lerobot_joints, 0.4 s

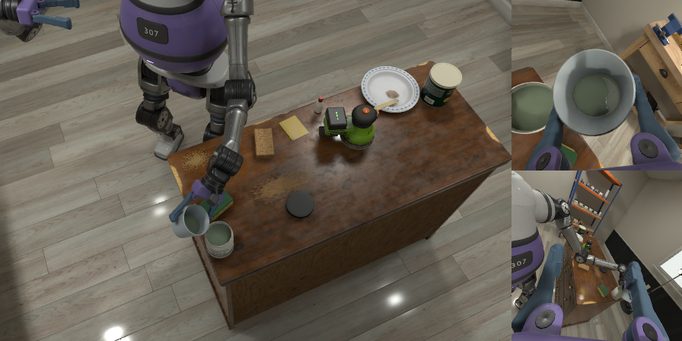R joints 65 20 -24 93 -53 85 -51, 425 -55 522, -40 91 -11, 87 41 26, 100. L joints 41 17 9 67 -142 63 16, 730 388 166, 78 -26 -57, 23 -73 64, 91. Torso joints 282. Camera 1164 724 1414, -46 -15 -87, -35 93 2
{"right_j1.pos": 64.6, "right_j2.pos": 20.0, "right_j3.pos": -23.8, "right_j4.pos": 93.2, "right_j5.pos": -53.0, "right_j6.pos": 85.2, "right_j7.pos": -51.3, "right_grip.pos": 100, "left_j1.pos": 40.8, "left_j2.pos": 16.9, "left_j3.pos": 8.6, "left_j4.pos": 67.1, "left_j5.pos": -142.3, "left_j6.pos": 63.2, "left_j7.pos": 16.0, "left_grip.pos": 91, "t1.pos": 281.6}

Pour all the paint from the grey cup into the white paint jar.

{"right_j1.pos": 64.6, "right_j2.pos": 20.0, "right_j3.pos": -23.8, "right_j4.pos": 93.2, "right_j5.pos": -53.0, "right_j6.pos": 85.2, "right_j7.pos": -51.3, "right_grip.pos": 100, "left_j1.pos": 40.6, "left_j2.pos": 17.0, "left_j3.pos": 8.7, "left_j4.pos": 67.3, "left_j5.pos": -142.2, "left_j6.pos": 63.2, "left_j7.pos": 16.1, "left_grip.pos": 86, "t1.pos": 281.6}
